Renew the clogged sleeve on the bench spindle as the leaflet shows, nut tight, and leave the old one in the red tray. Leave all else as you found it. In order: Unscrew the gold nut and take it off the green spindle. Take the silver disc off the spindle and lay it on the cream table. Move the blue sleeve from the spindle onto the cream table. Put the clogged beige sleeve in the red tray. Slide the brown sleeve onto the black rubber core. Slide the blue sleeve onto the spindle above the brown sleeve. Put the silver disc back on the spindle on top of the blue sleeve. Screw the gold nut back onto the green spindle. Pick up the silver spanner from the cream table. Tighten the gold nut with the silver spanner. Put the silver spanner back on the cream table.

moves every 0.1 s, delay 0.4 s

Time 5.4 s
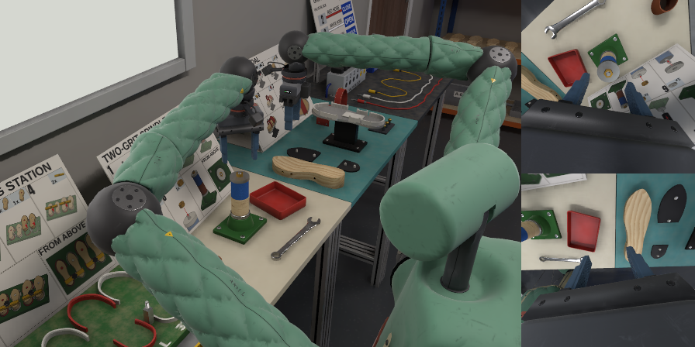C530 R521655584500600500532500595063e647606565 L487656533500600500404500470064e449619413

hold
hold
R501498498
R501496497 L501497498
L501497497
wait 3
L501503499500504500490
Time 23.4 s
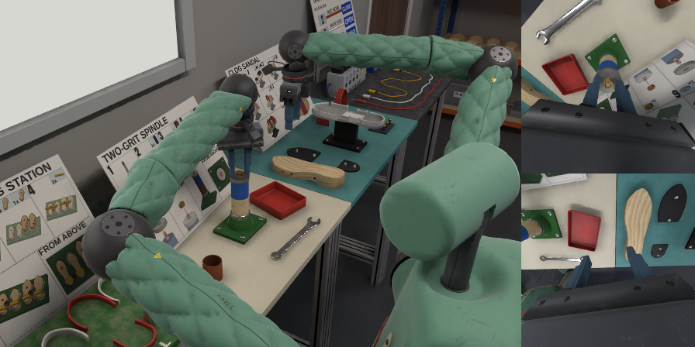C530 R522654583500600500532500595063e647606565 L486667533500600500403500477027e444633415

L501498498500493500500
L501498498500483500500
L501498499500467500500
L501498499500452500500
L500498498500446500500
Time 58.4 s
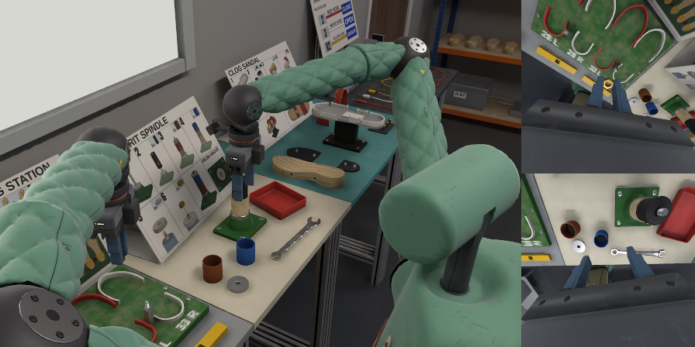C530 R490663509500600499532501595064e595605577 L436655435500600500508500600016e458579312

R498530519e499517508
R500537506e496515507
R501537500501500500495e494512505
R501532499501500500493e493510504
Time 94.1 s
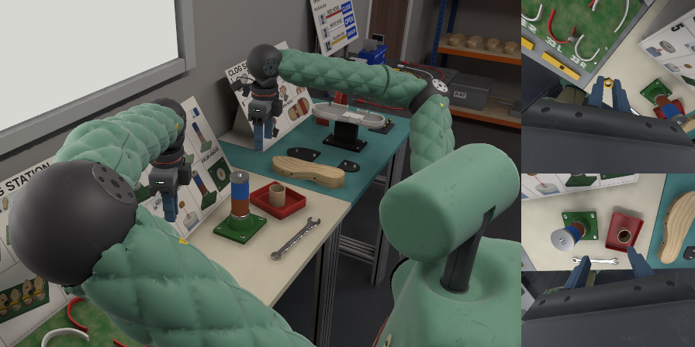C530 R503655555500600499532501595066e618638587 L455657473500600500506500600016e460572349

R505497505 L505498506
R505497504e504501499 L504499505
R506498507e506499498 L505499508
R507499509e505499498 L507499510
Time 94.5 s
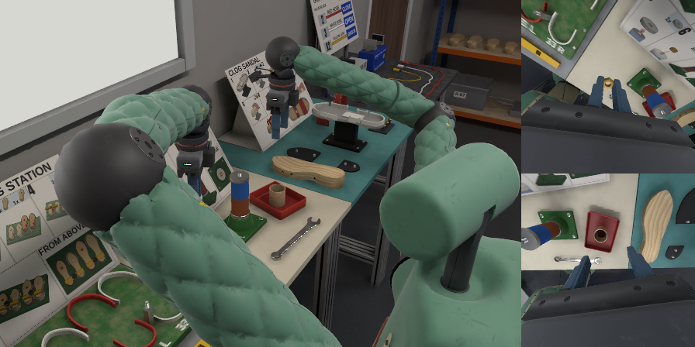C530 R513655571499600499532501595066e625654589 L465658491499600499505501600016e463572367

R507500508e506499498 L507499509
R506499506e506497498 L506499507
R506497505e506497498 L505499506
R506497506e506497498 L505499508
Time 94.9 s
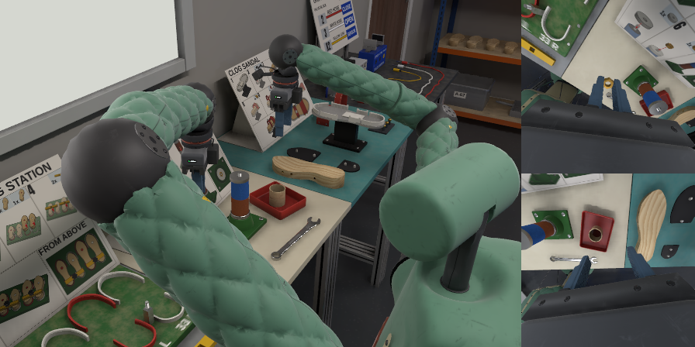C530 R515655574500600500532500595066e627655589 L466658494500600500505500600016e463572371

R507498507e506499498 L509499515
R508499509e507501498 L513500522
R509499510e509498497 L516500525
R508498508e507495497 L517500529501499500500
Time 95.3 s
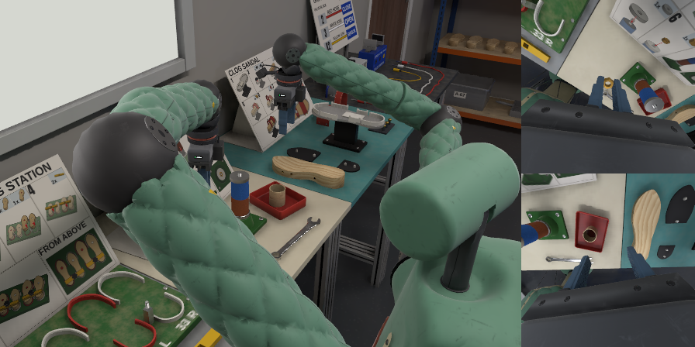C530 R518655578500600500532500595066e630655588 L469658498500600500505500600016e465572374

Re505496498 L521500536
L524500542
L525501544500499500500
L522504539
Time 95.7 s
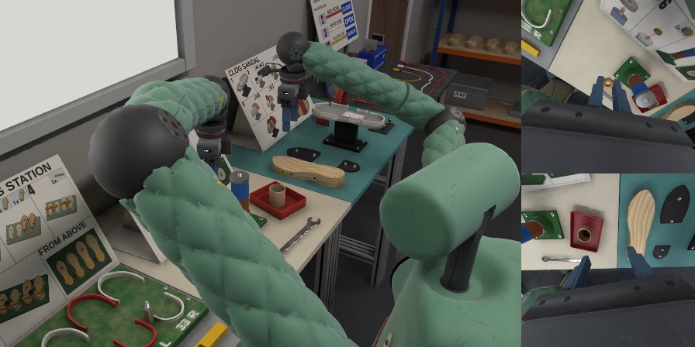C530 R520655582500600500532500595066e633656587 L473658507500600500505500600016e467573384

L515510525
L508511511
L503506503
hold
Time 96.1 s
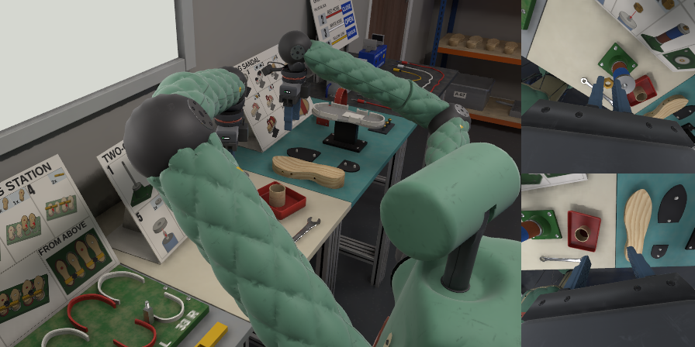C530 R521655583500600500532500595066e635654586 L482659525500600500504500600016e473577401

hold
hold
L501502499
L501505498
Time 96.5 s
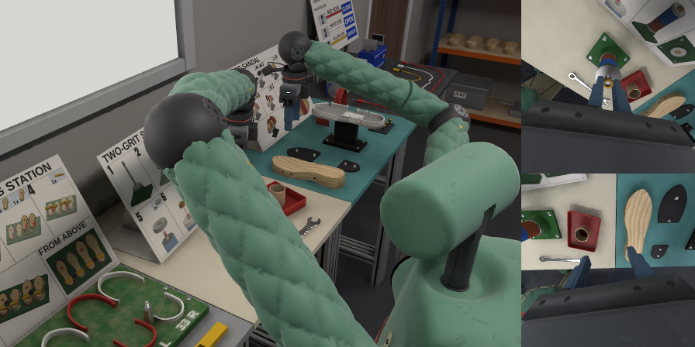C530 R521655583500600500532500595066e634654586 L486663533500600500503500600016e476580408

L500506498
L500504498
L501502498
hold
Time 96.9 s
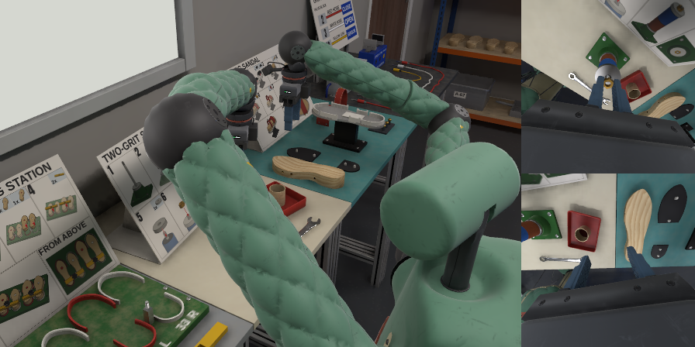C530 R521655583500600500532500595066e635654586 L486664533500600500504500600016e476580409

hold
L501501499500502500500
L501501499500507500500
L501501498500526500500
L501501498500545500500e479525507
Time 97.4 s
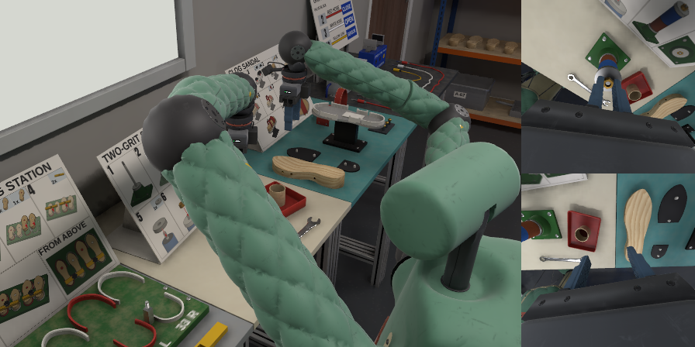C530 R521655583500600500532500595066e634654586 L486666533500600500503500600016e475580409

L501501498500555500500
L501501498500556500500
L501501498500557500500
L501501498500556499500e480532509
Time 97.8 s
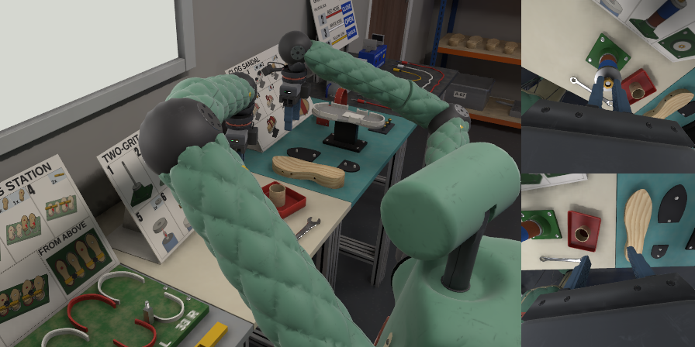C530 R521655583500600500532500595066e634654586 L486666533500600500520500598016e473583409

L501501498500557499500
L501501498500556500500
L500500498500557500500
L500500498500557500500
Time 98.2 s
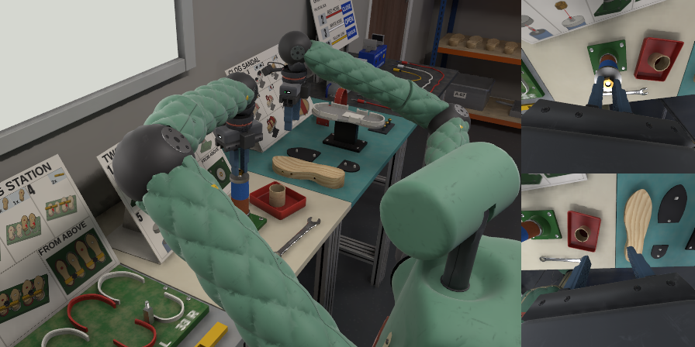C530 R521655583500600500532500595066e635654586 L486666533499600500585501553016e462593409

L500500498500557500500e489529510
L500500498500556500500
L500500498500556500500
L500500498500557500500
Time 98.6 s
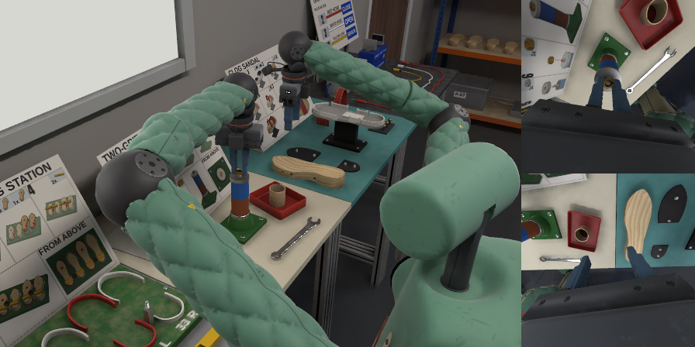C530 R521655583500600500532500595066e634654586 L486666533499600500596501473016e455604410

L500500498500556500500e495523511
L500500498500556500500
L500500498500557500500
L500500499500556500500
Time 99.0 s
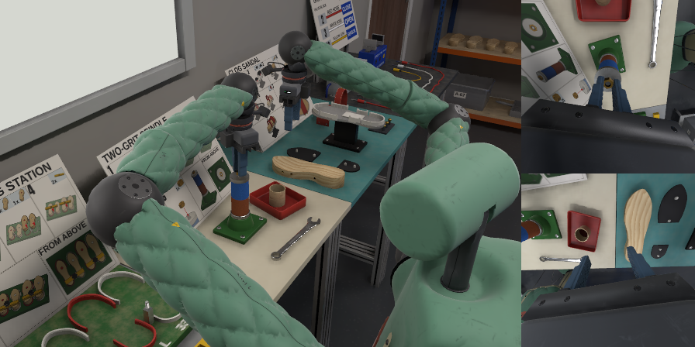C530 R521655583500600500532500595066e634654586 L487666533500600501543501410016e450614411

L500500499500558501500
L500500499500553501500
L500500499500535500500
L500500499500516500500
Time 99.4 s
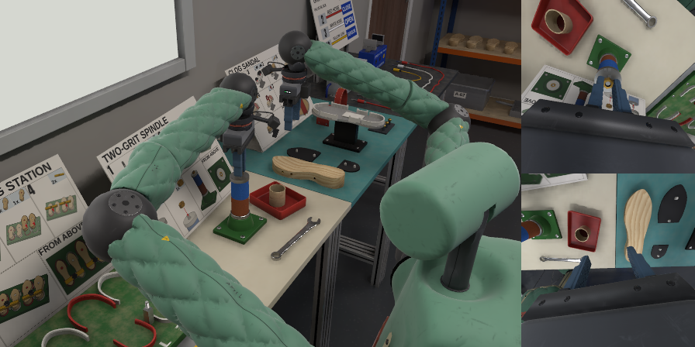C530 R521655583500600500532500595066e634654586 L487666533500600501464501407016e447622412

hold
hold
L500500499500501500514
L500500499500501500511
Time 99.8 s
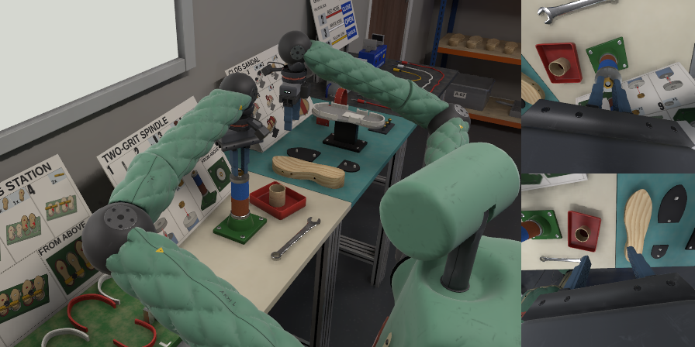C530 R521655583500600500532500595066e634654586 L487666533500600500411500453016e445629414

hold
hold
L501498498500499500500
L501498498500493500500
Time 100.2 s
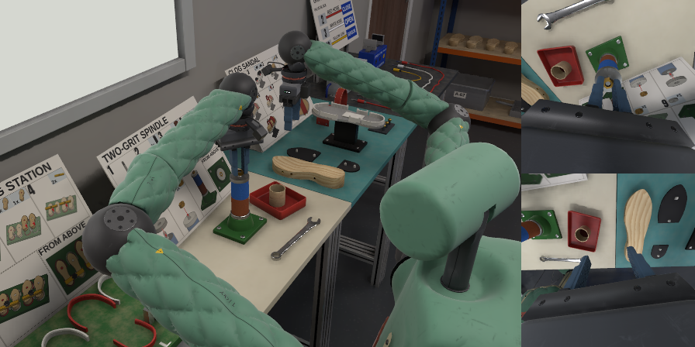C530 R521655583500600500532500595066e634654586 L487666533500600500410500457016e445630415

L501498498501485500500e503496502
L501498498501468501500
L500498498500453500500
L501498499500445500500
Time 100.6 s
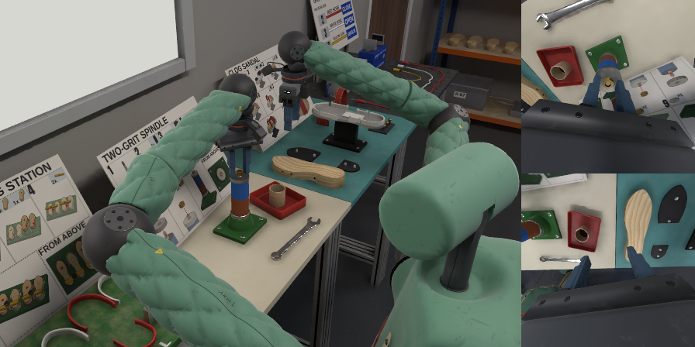C530 R521655583500600500532500595066e635654586 L486667533500600500410500457027e445630415

L500498499500443500500
L501498499500444500500e509485502
L500498498500444500500
L501498498501444500500
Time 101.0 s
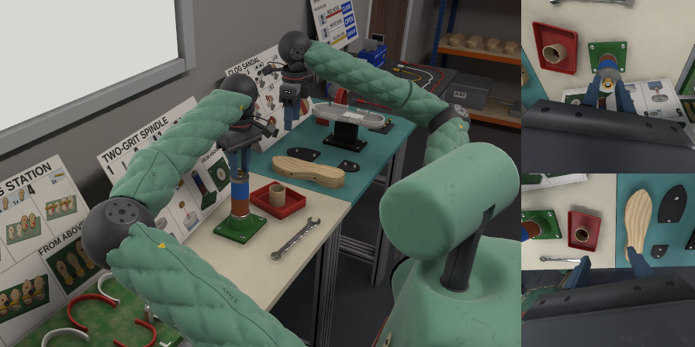C530 R521655583500600500532500595066e635654586 L487666533500600500436500423027e446625413

L501498498501444500500e510483502
L501498499500444500500
L500498499500443500500
L501498499500444500500
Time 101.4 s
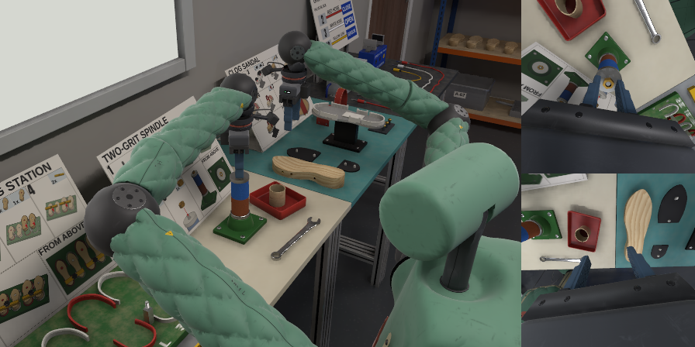C530 R521655583500600500532500595066e634654586 L486666533500600500515500401027e449617412

L501498498501444500500e515480503
L501498498501444500500
L500497498500444500500
L500498499500444500500
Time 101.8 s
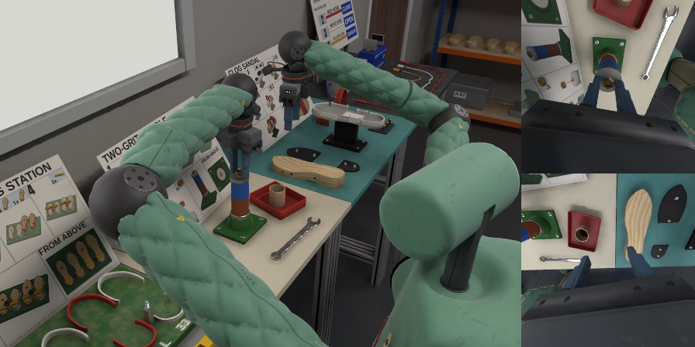C530 R521655583500600500532500595066e634654586 L486666533500600500584500445027e453608410

L501498499500443500500e522478506
L501498498500445500500
L501498498500444500500
L501499499500445500500
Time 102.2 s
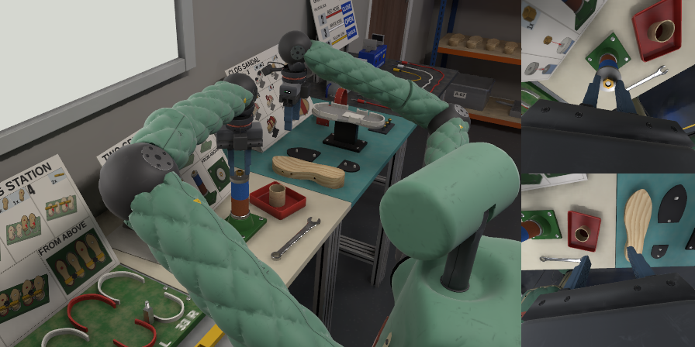C530 R521655583500600500532500595066e634654586 L486666533500600500597500524027e459598409

L501498499500445500500e529481509
L500497499500443501500
L501497498500443501500
L501498498500448500500
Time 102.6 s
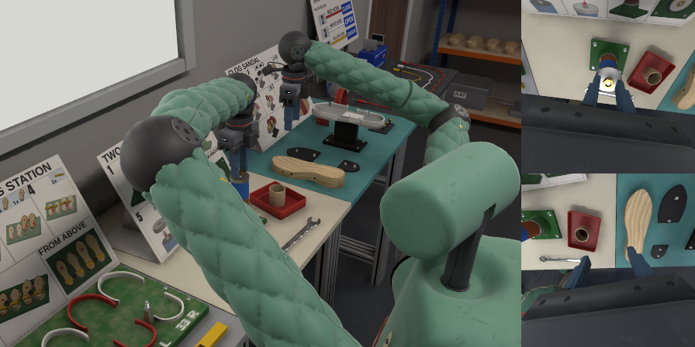C530 R521655583500600500532500595066e635654586 L486666533500600500546500589027e468587409

L500498499501451500500e514497510
L500498499500461500500
L500499498500475500500e501506509
L501499499500487500500
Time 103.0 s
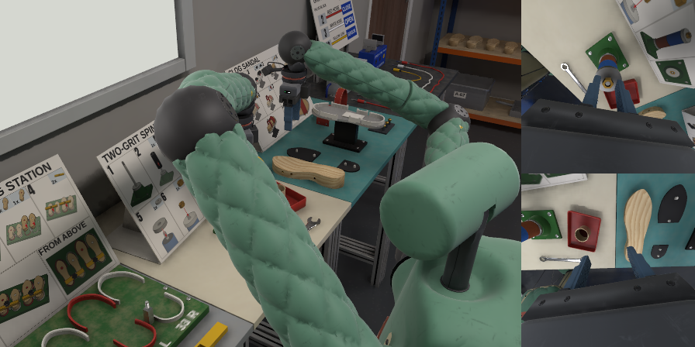C530 R521655583500600500532500595066e634654586 L487666533500600500465500594027e481576410

hold
hold
L501498498500500500482
hold
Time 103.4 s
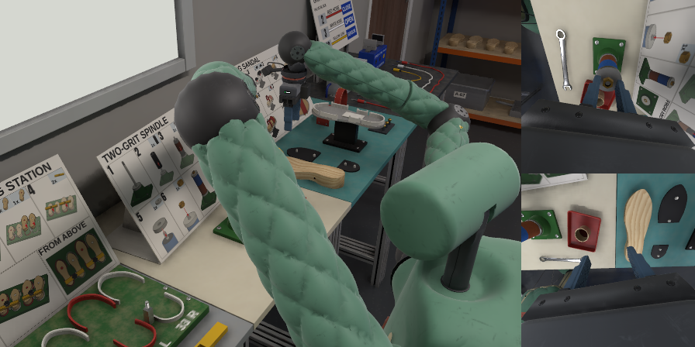C530 R521655583500600500532500595066e634654586 L486666533500600500420500560027e486573410

hold
hold
hold
L501498499501505500500
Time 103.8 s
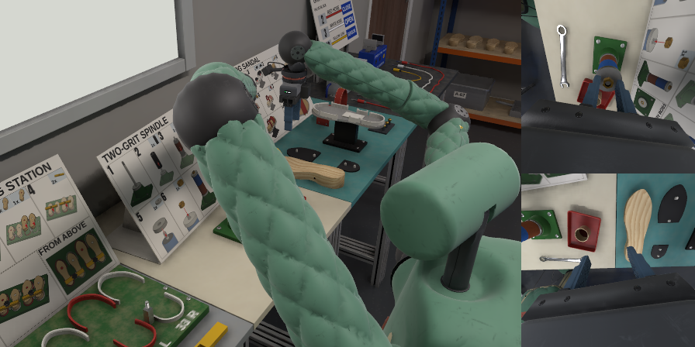C530 R521655583500600500532500595066e634654586 L486666533500600500418500557027e486573411

L501498499501512500500
L501498499500527500500
L501498498500543500500
L500498498500554500500
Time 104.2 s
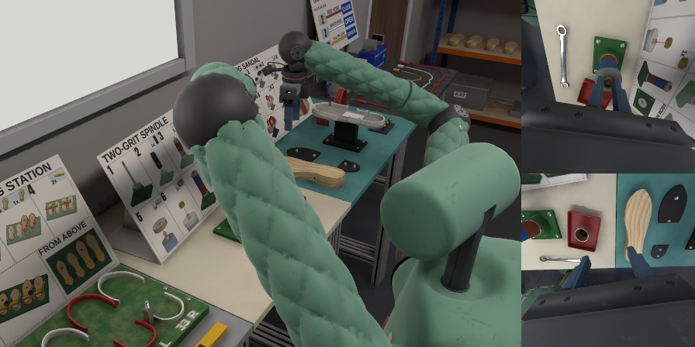C530 R521655583500600500532500595066e634654586 L486666533500600500418500557016e486573411

L500498498500556500500
L501498499500555499500
L501498499500556499500
L501498499501556499500
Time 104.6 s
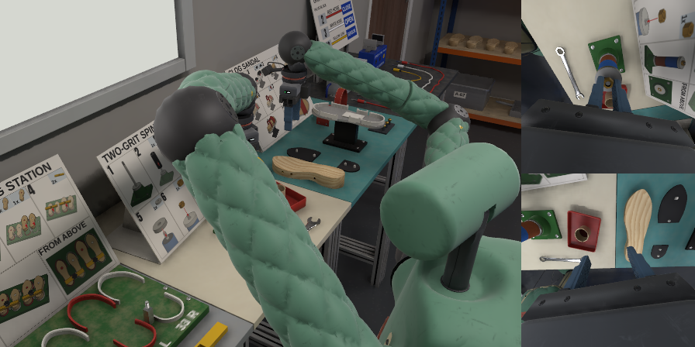C530 R521655583500600500532500595066e634654586 L486666533500600500454500589016e479577410

L501498499501556500500
L501498498500556500500
L501498498500556500500e484529509
L501498498500555499500
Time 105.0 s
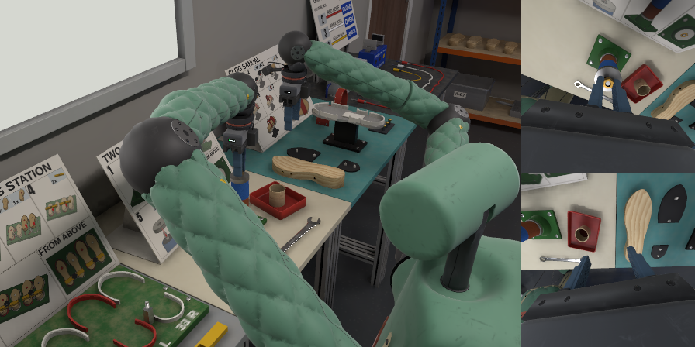C530 R521655583500600500532500595066e634654586 L486666533500600499535501594016e467589409

L500498498500555499500
L500498498500556500500
L500499498500556500500
L500499498500555500500e492526511
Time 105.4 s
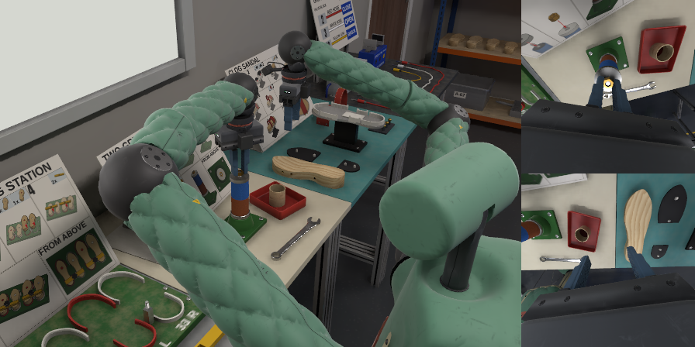C530 R521655583500600500532500595066e634654586 L486666533499600500593501537016e458600409

L500499498500556500500
L500499498500556500500
L500499498500556500500
L500499498500555500500e497521510
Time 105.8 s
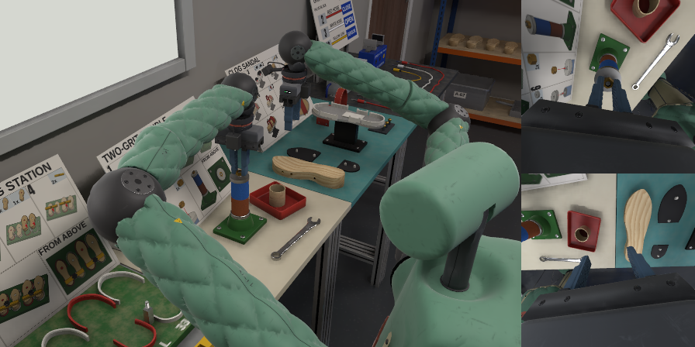C530 R521655583500600500532500595066e634654586 L486666533500600500590500456016e451611410

L500499498500556500500
L500499498500556501500
L500499498500556501500
L500499498499555500500
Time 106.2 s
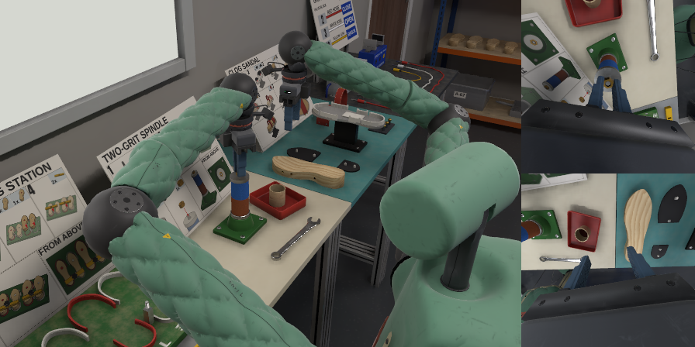C530 R521655583500600500532500595066e634654586 L486666533500600501527501404016e447620412

L500499498499554500500
L500499498500544501500
L500498498500528501500
L500498498500514500500
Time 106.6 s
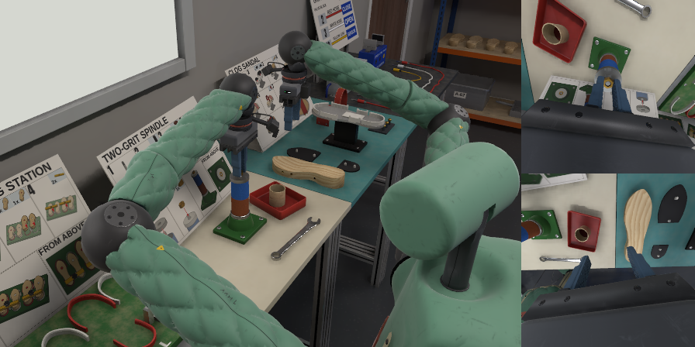C530 R521655583500600500532500595066e634654586 L486666533500600501447501415016e445627413

L500498498500505500500
hold
hold
L500498498500499501515
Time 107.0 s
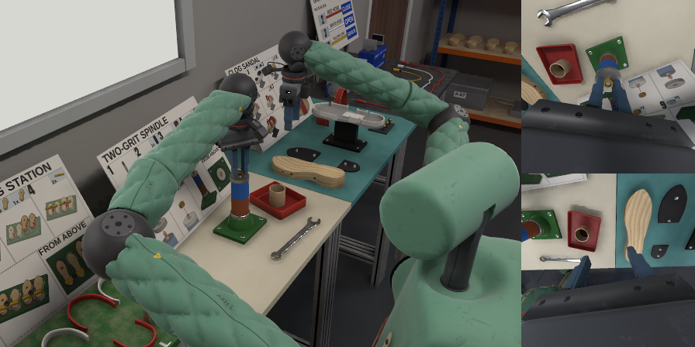C530 R521655583500600500532500595066e634654586 L486666533500600500410500456016e444633415

L500498498500499501511
hold
hold
hold
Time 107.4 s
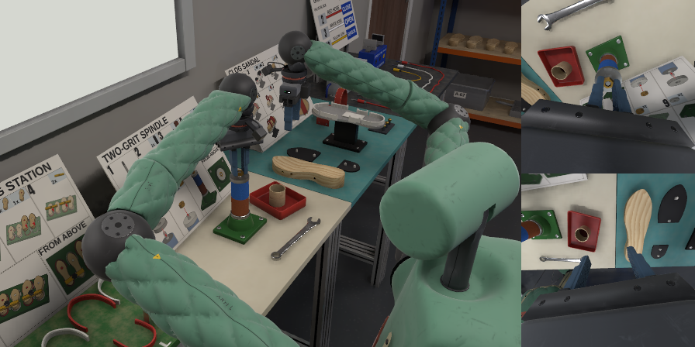C530 R521655583500600500532500595066e634654586 L486666533500600500409500458016e444633415

hold
L501499499500500500506
hold
L501499499500498500500
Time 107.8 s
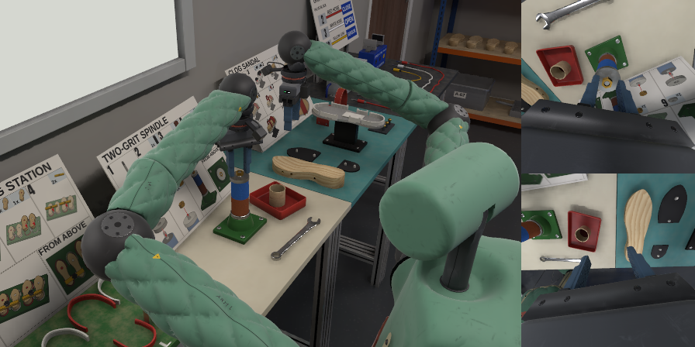C530 R521655583500600500532500595066e634654586 L486666533500600500410500457031e444633415

L501498499500492500500
L501498498500482500500
L501498498500465500500e505492503
L501498498500451500500
L501498499501446500500
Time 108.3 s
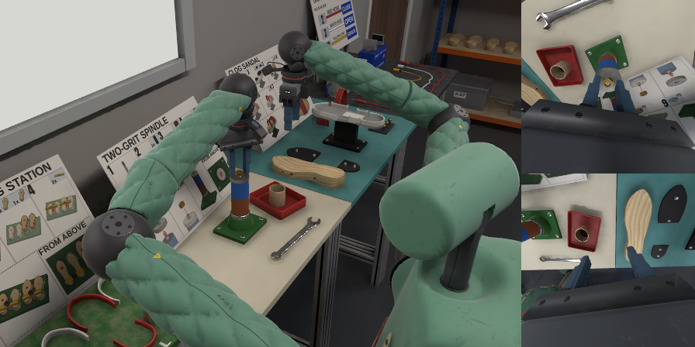C530 R521655583500600500532500595066e634654586 L486666533500600500410500456027e444633415

L500498499501443500500
L500499498500445499500
L500498498500444499500e508485502
L501498499500443500500
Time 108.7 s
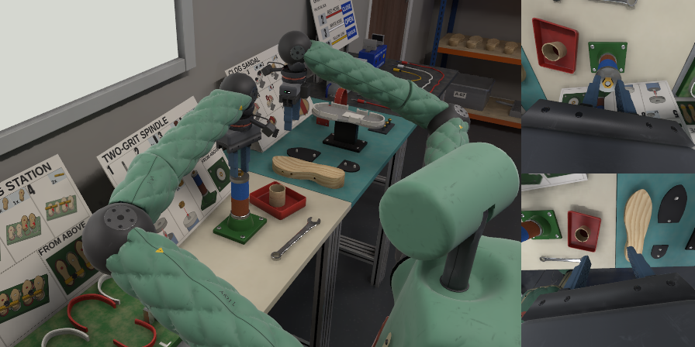C530 R521655583500600500532500595066e634654586 L486666533500600500440500420027e445629414

L501498499500443500500
L501499499501444500500
L500498498500444500500
L501498498500444500500e512481503
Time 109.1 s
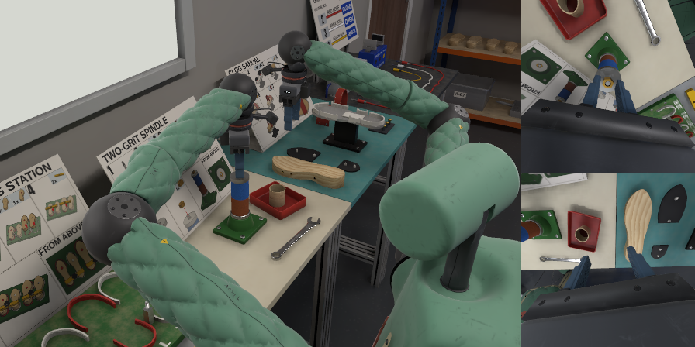C530 R521655583500600500532500595066e634654586 L486666533500600500518500402027e447622413

L501498499500445500500
L501498499500443501500
L501499499500444500500
L501498498501443500500
